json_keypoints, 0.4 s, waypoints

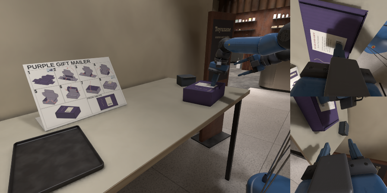R 376 -233 167, 88 -20 -43, 42 -10 90, 60. L 492 -118 91, 20 -4 -98, -97 15 -21, 0. Base. Camera 349 908 335, 49 -82 -31, -86 -50 -3
{"right": {"points": [269.7, -208.7, 217.9, 359.0, -228.6, 130.4, 392.3, -236.4, 203.1]}, "left": {"points": [467.5, -113.4, 208.5, 482.5, -116.2, 89.0, 501.8, -119.2, 93.2]}, "base": [0.0, 0.0, 0.000]}

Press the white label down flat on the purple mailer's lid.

{"right": {"points": [270.3, -209.0, 217.8, 359.4, -228.9, 130.3, 392.8, -236.7, 202.9]}, "left": {"points": [470.5, -96.6, 243.2, 466.1, -96.4, 119.6, 524.1, -105.5, 132.1]}, "base": [-0.1, -0.1, 0.000]}
